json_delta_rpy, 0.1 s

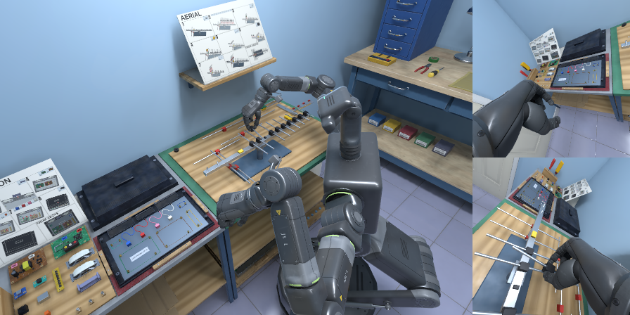R 472 -258 992, 1 0 -100, 72 69 1, 6, tips 15 32 124, 16 60 125, 7 46 63, -10 43 56, -22 42 51. L 360 359 1123, 10 0 -99, -99 -10 -10, 15, tips 15 -26 124, 16 -68 125, 6 -44 74, -10 -40 66, -22 -40 60. Base. Camera 181 768 1739, 26 -71 -66, -95 -30 -6

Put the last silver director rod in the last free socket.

{"right": {"position": {"x": -14.0, "y": -2.4, "z": -2.6}, "rotation": {"roll": -0.1, "pitch": 0.0, "yaw": 2.5}, "grip": 0.00}, "left": {"grip": 0.15}}
